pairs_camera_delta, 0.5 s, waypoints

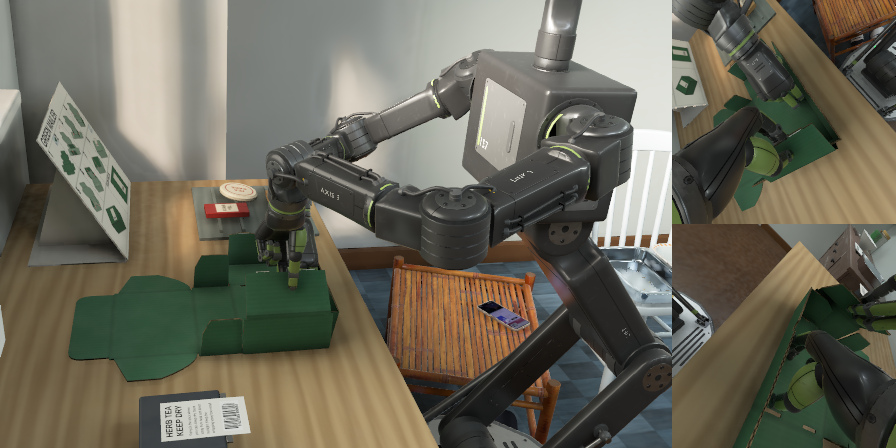R -66 124 1418, -10 85 52, 19 53 -83, 64, tips 15 7 124, 24 86 126, 6 87 126, -10 41 66, -21 39 59. L -76 98 1246, 2 100 6, 27 5 -96, 0, tips 16 -38 123, 23 -49 125, 6 -49 125, -10 -43 56, -22 -41 51. Base. Camera 739, 7 -90 -42

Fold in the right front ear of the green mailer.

R: position x=+0 y=+13 z=+11 rotation rx=+2.8 ry=+0.0 rz=+0.2 grip=+4 thumb thumb_x=+0 thumb_y=+0 thumb_z=+0 index index_x=+2 index_y=+5 index_z=-1 middle middle_x=-1 middle_y=+2 middle_z=+1 ring ring_x=+0 ring_y=+0 ring_z=+0 little little_x=+0 little_y=+0 little_z=+0 | L: position x=+4 y=+8 z=-21 rotation rx=+6.3 ry=-0.1 rz=+1.5 grip=+8 thumb thumb_x=+0 thumb_y=+8 thumb_z=+1 index index_x=+0 index_y=-10 index_z=+1 middle middle_x=+0 middle_y=-9 middle_z=+1 ring ring_x=+0 ring_y=+0 ring_z=+1 little little_x=+1 little_y=+1 little_z=+1 | base forward=+0 left=+0 turn_left=+0.0
